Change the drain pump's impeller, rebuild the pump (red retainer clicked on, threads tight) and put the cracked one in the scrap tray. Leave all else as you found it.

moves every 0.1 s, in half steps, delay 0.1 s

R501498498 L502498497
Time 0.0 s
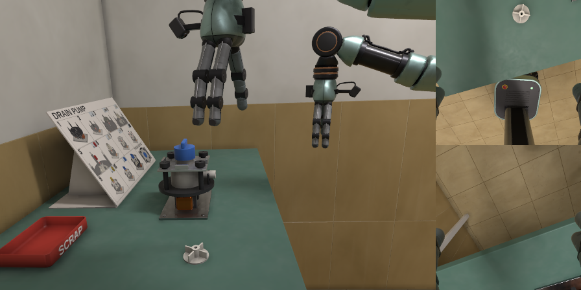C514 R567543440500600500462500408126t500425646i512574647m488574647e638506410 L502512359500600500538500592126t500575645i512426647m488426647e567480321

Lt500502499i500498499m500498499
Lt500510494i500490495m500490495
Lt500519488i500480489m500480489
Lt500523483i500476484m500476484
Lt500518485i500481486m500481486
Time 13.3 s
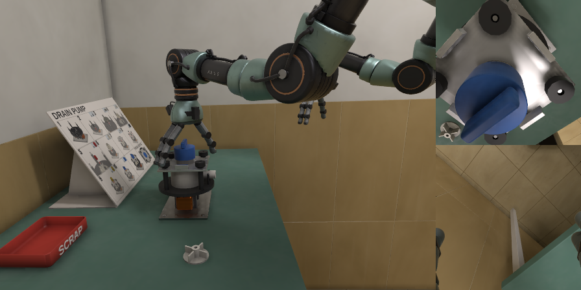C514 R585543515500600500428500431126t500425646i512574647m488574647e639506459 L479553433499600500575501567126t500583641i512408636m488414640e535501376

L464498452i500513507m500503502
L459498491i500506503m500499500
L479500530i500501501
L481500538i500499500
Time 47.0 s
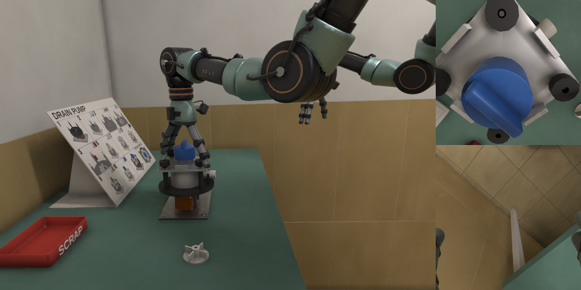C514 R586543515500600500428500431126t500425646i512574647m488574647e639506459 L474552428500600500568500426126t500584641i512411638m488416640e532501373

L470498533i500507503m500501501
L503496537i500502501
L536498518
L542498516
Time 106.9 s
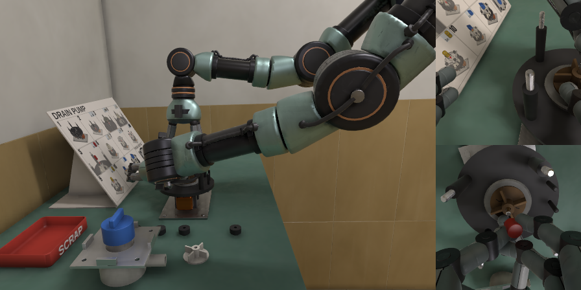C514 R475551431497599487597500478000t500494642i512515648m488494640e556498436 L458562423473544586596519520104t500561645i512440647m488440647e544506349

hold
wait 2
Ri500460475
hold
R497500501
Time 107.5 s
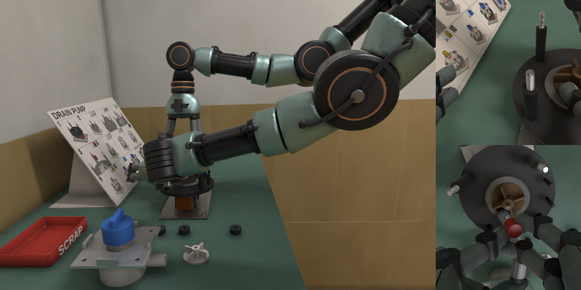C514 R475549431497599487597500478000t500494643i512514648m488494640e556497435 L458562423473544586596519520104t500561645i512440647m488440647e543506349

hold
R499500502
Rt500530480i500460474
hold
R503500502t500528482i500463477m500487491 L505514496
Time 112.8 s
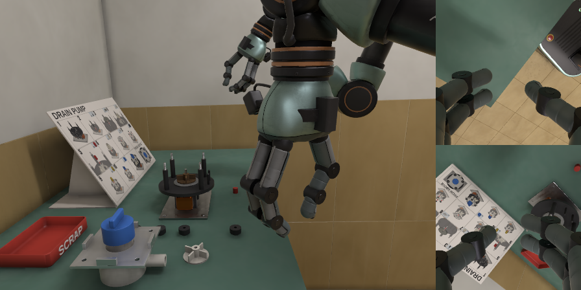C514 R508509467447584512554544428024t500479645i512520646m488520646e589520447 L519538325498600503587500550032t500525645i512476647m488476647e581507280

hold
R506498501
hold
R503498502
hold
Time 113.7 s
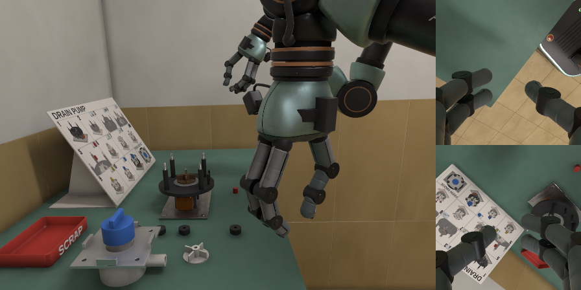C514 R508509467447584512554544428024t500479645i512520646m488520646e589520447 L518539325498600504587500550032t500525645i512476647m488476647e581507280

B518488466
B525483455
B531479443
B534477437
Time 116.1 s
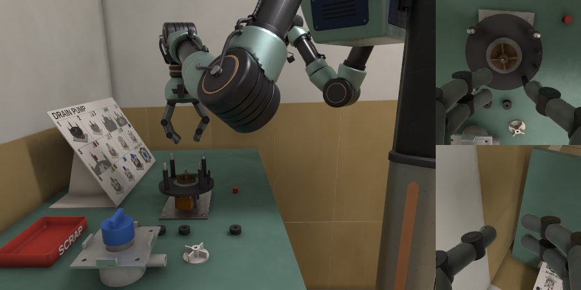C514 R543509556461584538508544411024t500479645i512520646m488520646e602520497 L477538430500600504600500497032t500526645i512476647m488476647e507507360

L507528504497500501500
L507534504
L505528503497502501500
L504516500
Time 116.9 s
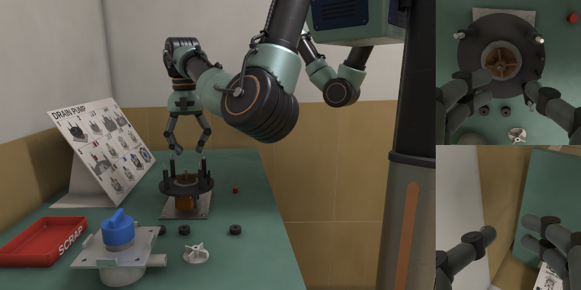C514 R543509556461584538508544411024t500479645i512520646m488520646e602520497 L478546431500600502600500496032t500526645i512476647m488476647e515513365

L501544506497478501500
L502556504497480501500
L502558504499486502500
L503552499
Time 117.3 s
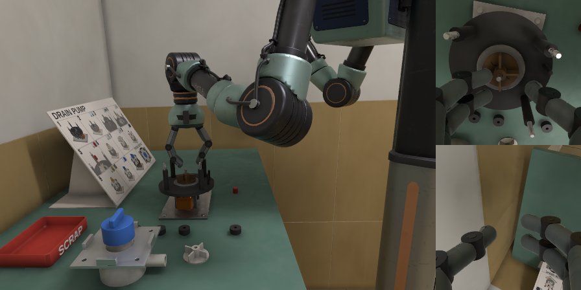C514 R543509556461584538508544411024t500479645i512520646m488520646e602520497 L478556432500600500600500509033t500526645i512476647m488476647e522517369

L501540498
L501522498500500500500
L503504499
hold
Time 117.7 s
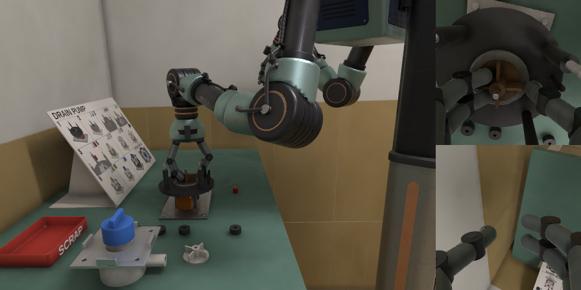C514 R543509556461584538508544411024t500479645i512520646m488520646e602520497 L478564432500600500599500511033t500526645i512476647m488476647e526519370

hold
Lt500497500i500504500m500504500
Lt500496500i500505500m500505500
Lt500496500i500505500m500505500
Lt500496500i500505500m500505500
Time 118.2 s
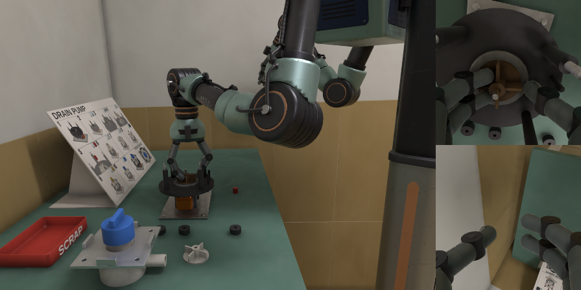C514 R543509556461584538508544411024t500479645i512520646m488520646e602520497 L478564432500600500599500511028t500523645i512478647m488479647e527519371

Lt500500501i500501500m500501500
Lt500495499i500504499m500504499
Lt500490496i500507497m500507497
Lt500487495i500509497m500510497
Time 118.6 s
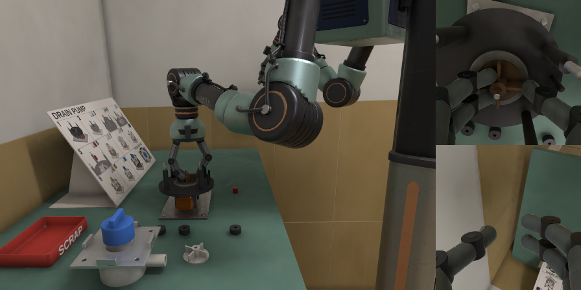C514 R543509556461584538508544411024t500479645i512520646m488520646e602520497 L478564432500600500599500511024t500522646i512480647m488481647e527519371

Li500509497m500509497
L501494498t500488496i500510497m500511497
L501488498
L503480499
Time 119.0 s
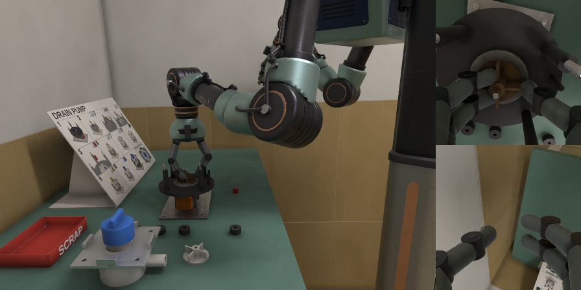C514 R543509556461584538508544411024t500479645i512520646m488520646e602520497 L478563432500600500599500511022t500520645i512481646m488481647e526519370

L503472499
L500460500
L500450500
L501438498503500499500
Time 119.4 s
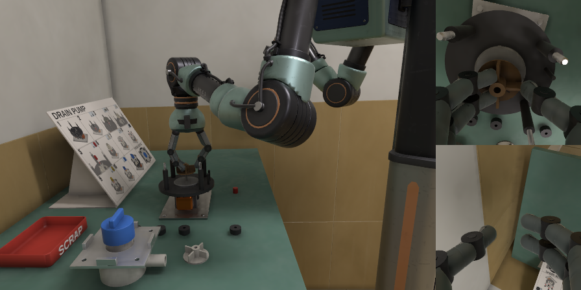C514 R543509556461584538508544411024t500479645i512520646m488520646e602520497 L478556432500600500599500511022t500521645i512481646m488482647e524518370

L498432496506498499500
L479438485501488498500
L459450472497476498500
L435472457492462497500
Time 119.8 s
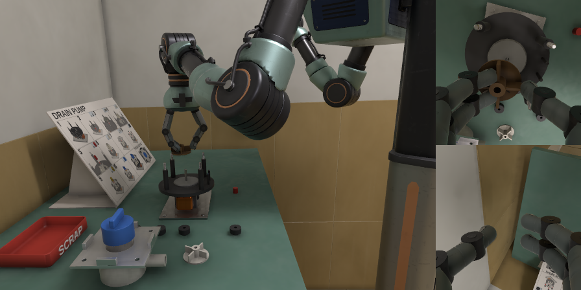C514 R543509556461584538508544411024t500479645i512520646m488520646e602520497 L475543430500600501599500517022t500521645i512482646m488482647e511511364

L414488445490452496500
L406496439490450496500
L404500438490448501500
L408510440489448503500
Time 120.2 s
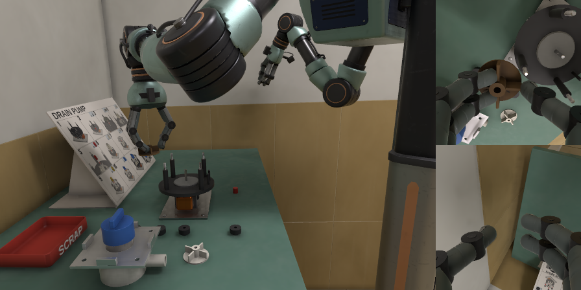C514 R543509556461584538508544411024t500479645i512520646m488520646e602520497 L455540418503600495586500551022t500521645i512482646m488482647e494494353

L408520440489446503500
L409532441493446503500
L412542441499448506500
L415546443501448510500
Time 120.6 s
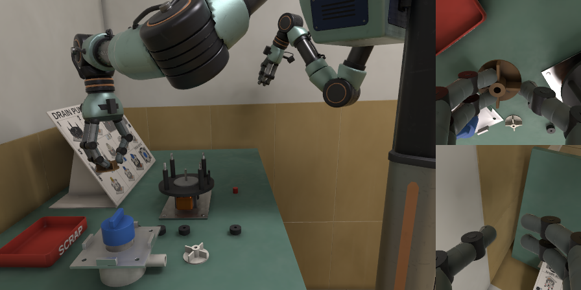C514 R543509556461584538508544411024t500479645i512520646m488520646e602520497 L434546405506599491559504581022t500521645i512482646m488482647e489490355

L415546443503448511500
L420544446505452510500
L426542449506454509500
L441534459506462506500
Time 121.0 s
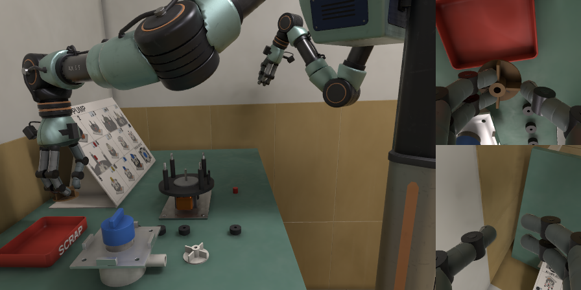C514 R543509556461584538508544411024t500479645i512520646m488520646e602520497 L415557392503600496523504597022t500521645i512482646m488482647e486490359

L460524473506476506500
L480512487502488504500
L496502495501496503500
hold
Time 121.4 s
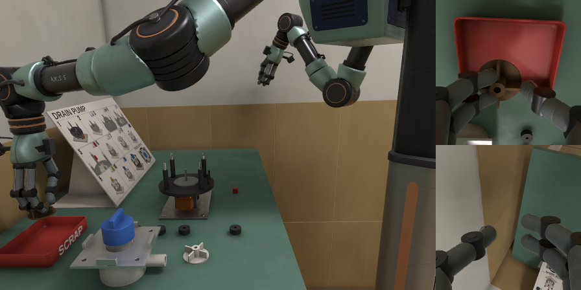C514 R543509556461584538508544411024t500479645i512520646m488520646e602520497 L407561387501600499506500600022t500521645i512482646m488482647e482490365

hold
L502496501499500502500
hold
L506510501
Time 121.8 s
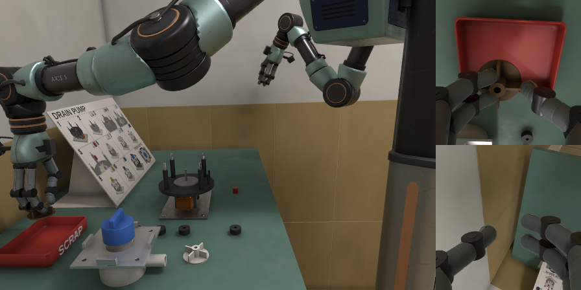C514 R543509556461584538508544411024t500479645i512520646m488520646e602520497 L407561387500600499506501600022t500521645i512482646m488482647e483490365

L510532499500498500500
L512554500502496501500
L509566501
L507562500499498502500
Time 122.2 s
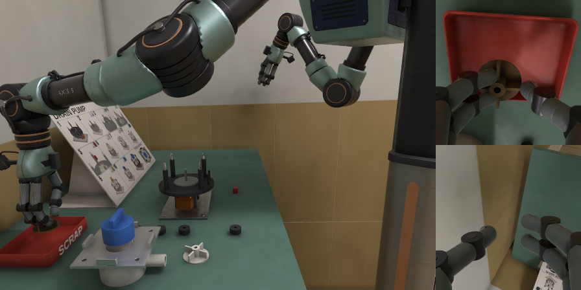C514 R543509556461584538508544411024t500479645i512520646m488520646e602520497 L408570387500600500504500600022t500521645i512482646m488482647e484493367

L504550500
L503530499
L504510500
hold
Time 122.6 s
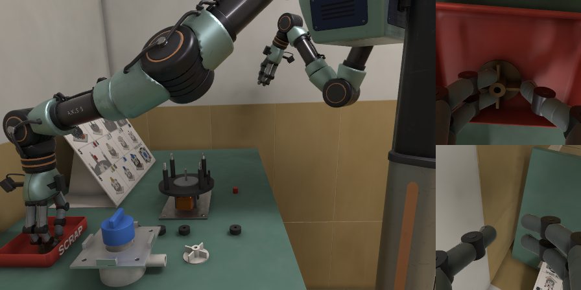C514 R543509556461584538508544411024t500479645i512520646m488520646e602520497 L409580387500600499504501600022t500521645i512482646m488482647e484496374

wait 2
Lt500494498i500505499m500505498
Lt500499500i500501500m500501500
Lt500502500i500499500m500498500
Lt500503500i500497500m500497500
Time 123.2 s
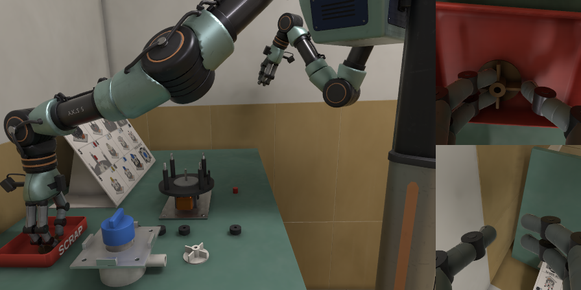C514 R543509556461584538508544411024t500479645i512520646m488520646e602520497 L409580387499600499504501600024t500522645i512481647m488481647e484496374

Lt500504500i500496500m500496500
Li500496500
Lt500501500i500497500m500496500
L503496499i500498500
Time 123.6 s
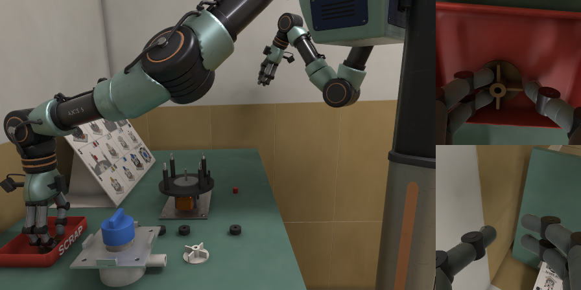C514 R543509556461584538508544411024t500479645i512520646m488520646e602520497 L409580387499600499504501600031t500526645i512477647m488477647e484496374

L503492499
L503488499t500501500i500499500
L501476498
L501458498
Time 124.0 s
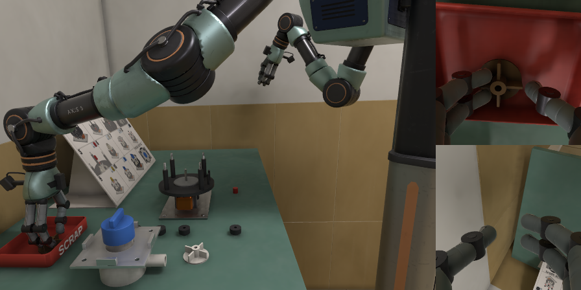C514 R543509556461584538508544411024t500479645i512520646m488520646e602520497 L409579387499600499504501600034t500526645i512476647m488475647e484496373

L514450508500504500500
L534456526500510500500
L552458542501516498500
L564452552501520498500
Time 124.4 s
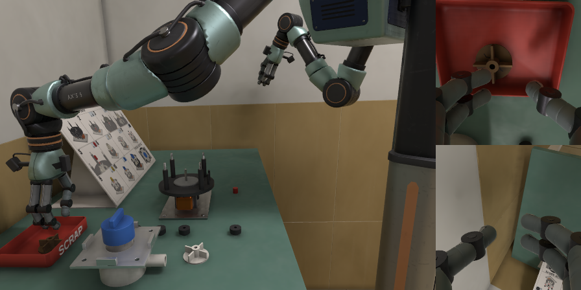C514 R543509556461584538508544411024t500479645i512520646m488520646e602520497 L413570391499600499509501600034t500526645i512475647m488475647e486495365

L575446558500524500500
L578444560501524498500
L581444562501524498500
L577446562501524498500
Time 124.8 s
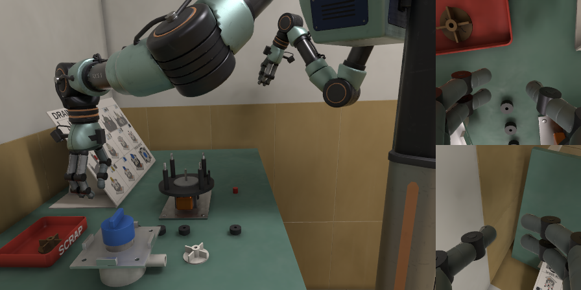C514 R543509556461584538508544411024t500479645i512520646m488520646e602520497 L429558404499600499526501596034t500526645i512475647m488475647e491492355

L574446560501524498500
L570448555501524498500
L560456547501520498500
L546466536501514498500
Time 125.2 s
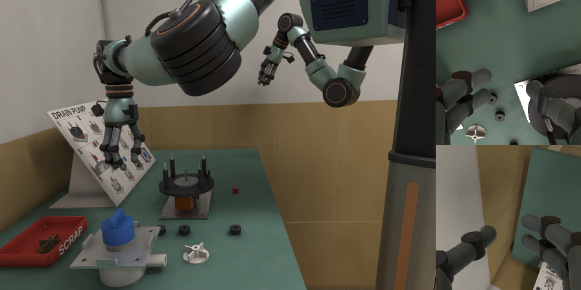C514 R543509556461584538508544411024t500479645i512520646m488520646e602520497 L445547416499600499543501590034t500526645i512475647m488475647e493492353

L529476522501508498500
L513488510500504500500
hold
hold
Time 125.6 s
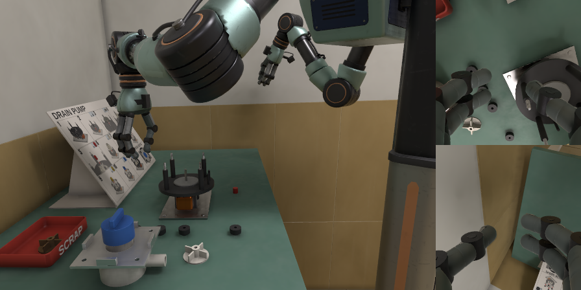C514 R543509556461584538508544411024t500479645i512520646m488520646e602520497 L449543421499600500548501588034t500526645i512475647m488475647e493494355

hold
B493501499
B482503498
B469505497
B458507495
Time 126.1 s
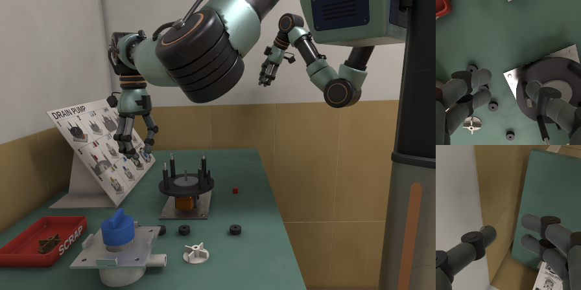C514 R545510555462584538508544410024t500479645i512520646m488520646e604520494 L451544419500600499549501587034t500526645i512475647m488475647e495494352

B447508494
B442509494
B440509494
B440510493
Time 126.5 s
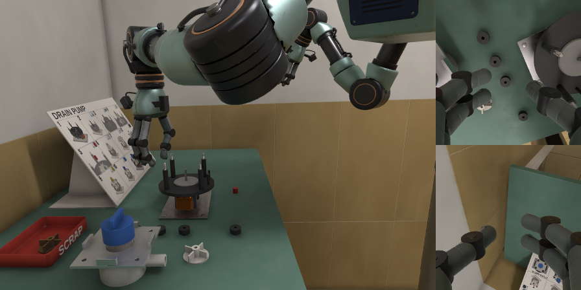C514 R562508536462584539507544411024t500479645i512520646m488520646e619520476 L465543402499600500550501587034t500526645i512475647m488475647e507494335

B442509493
B446509494
B454507495
B465506496
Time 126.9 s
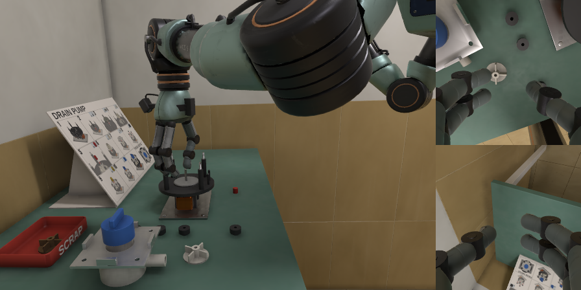C514 R579509517463584539505544410024t500479645i512520646m488520646e635520455 L480543385499600500552501586034t500526645i512475647m488475647e521495317

B477504498
B489502499
hold
hold
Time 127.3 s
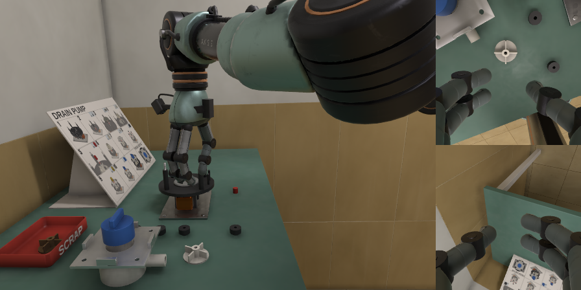C514 R587508507463584540504545411024t500479645i512520646m488520646e642520446 L486543375499600500552500585034t500526645i512475647m488475647e527495309

hold
hold
hold
hold
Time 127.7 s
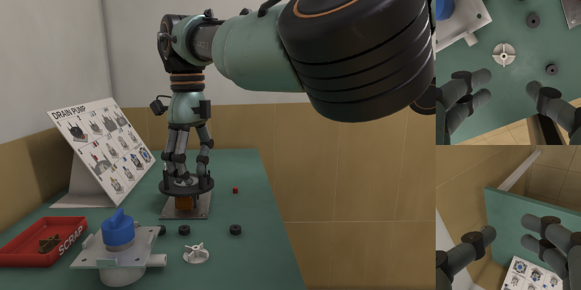C514 R586509508463584540504544410024t500479645i512520646m488520646e642520446 L485544377499600500552501585034t500526645i512475647m488475647e527494309

L503498499
hold
hold
L504518500
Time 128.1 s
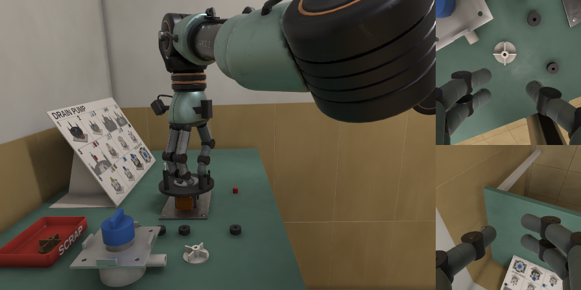C514 R586509508463584540504544410024t500479645i512520646m488520646e642520446 L486544376499600500552501585034t500526645i512475647m488475647e527494309

L506540501
L506558501
L505568503500502500500
L504560505
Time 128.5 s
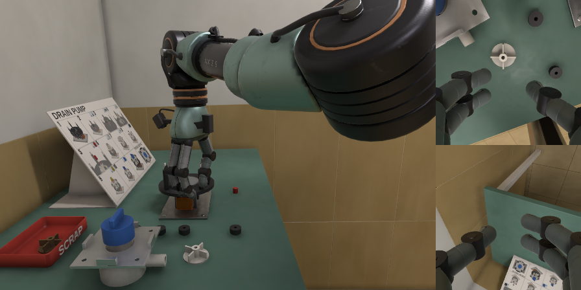C514 R586509508463584540504544410024t500479645i512520646m488520646e642520446 L486552377500600500552501585034t500526645i512475647m488475647e531500311

L504546505500500500500
L503524502
hold
hold
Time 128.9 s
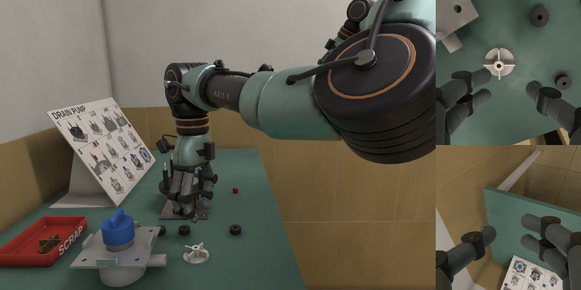C514 R586509508463584540504544410024t500479645i512520646m488520646e642520446 L487563378500600500553500585034t500526645i512475647m488475647e536506316

hold
L502520497502496501500
L500546496502492501500
L500560496500492500500
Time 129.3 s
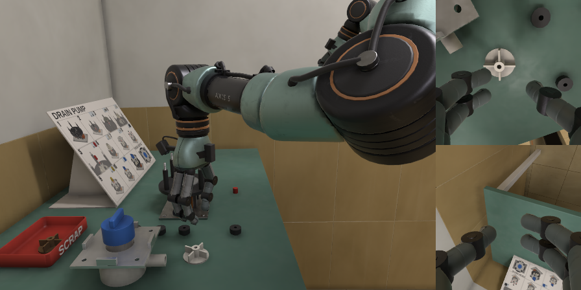C514 R586509508463584540504544410024t500479645i512520646m488520646e642520446 L487565377500600500552500585034t500526645i512475647m488475647e537507316

L502564497500494500500
L503556499
L503540499
L501520498
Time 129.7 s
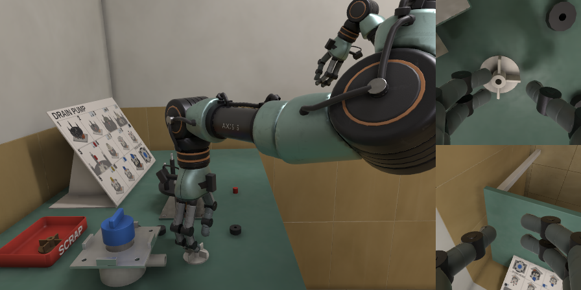C514 R586509508463584540504544410024t500479645i512520646m488520646e642520446 L487578377500600500548500588034t500526645i512475647m488475647e542511320

hold
hold
Lt500496500i500504500m500505500
Lt500495500i500505500
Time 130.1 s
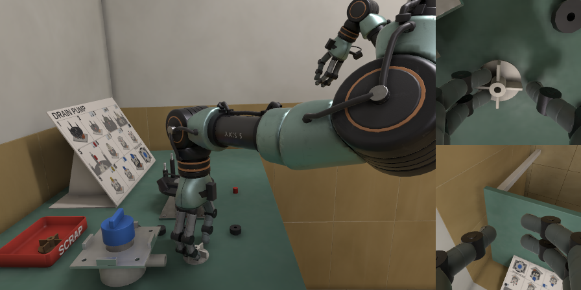C514 R586509508463584540504544410024t500479645i512520646m488520646e642520446 L486581377500600500548500588034t500526645i512475647m488475647e543512321

Li500505500m500506500
Lt500495500i500505500m500506500
Lt500500501i500505500m500506500
Lt500497499i500502499m500502499
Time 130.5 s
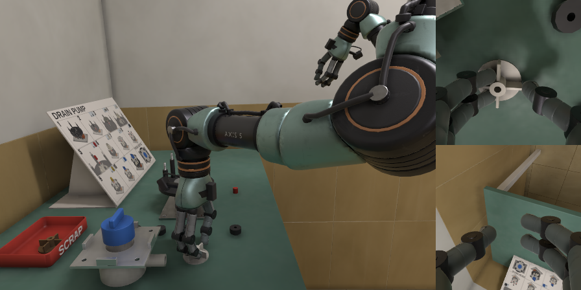C514 R586509508463584540504544410024t500479645i512520646m488520646e642520446 L486581377500600500548500588025t500522646i512480647m488480647e543512321

Lt500492497i500505498m500505498
Lt500486495i500508497m500508497
Lt500486495i500509497m500509497
L503492499i500510497m500511496
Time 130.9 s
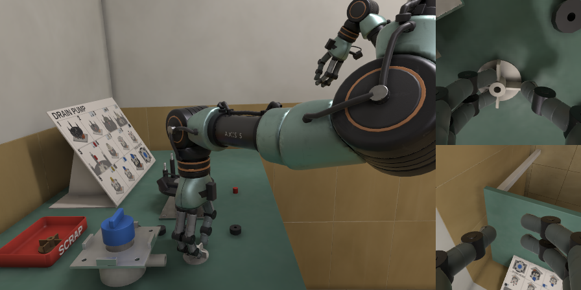C514 R586509508463584540504544410024t500479645i512520646m488520646e642520446 L486581377500600500548500588022t500521645i512481647m488481647e543512321

L503486499
L503476499
L502464504
L498450522500504500500
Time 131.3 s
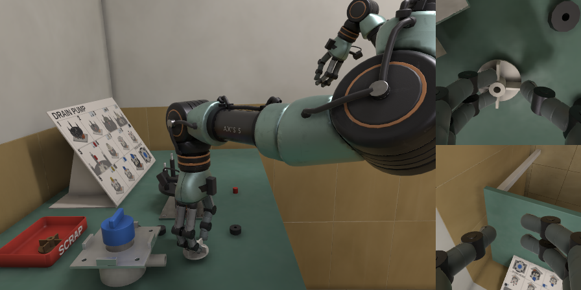C514 R586509508463584540504544410024t500479645i512520646m488520646e642520446 L486577377500600500548500588022t500520645i512481646m488481647e542511320

L493442545500510500500
L491428567500532500500
L491416579500554500500
L491412584500562500500
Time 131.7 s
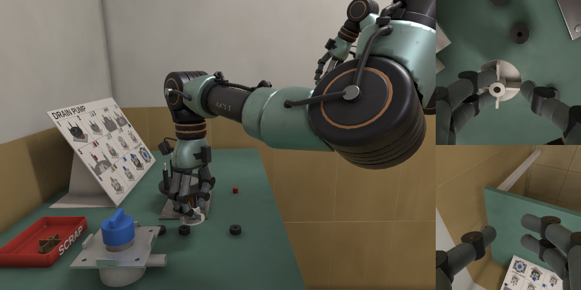C514 R586509508463584540504544410024t500479645i512520646m488520646e642520446 L485564388500600500563500578022t500520645i512481646m488481647e539512327

L490416588500564500500
L488432599500564500500
L486456606500562500500
L484476613500562500500
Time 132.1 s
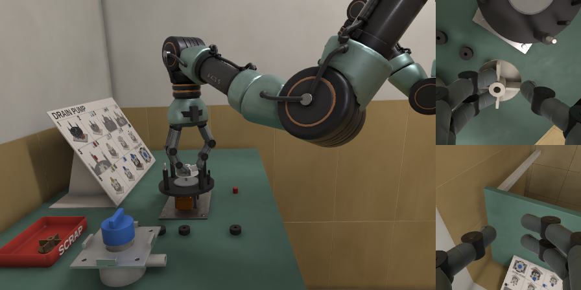C514 R586509508463584540504544410024t500479645i512520646m488520646e642520446 L482548409500600501592499540022t500520645i512481646m488481647e534513350

L488490608499560502500
L490496588501548503500
L494498560502532501500
L497498528502518501500
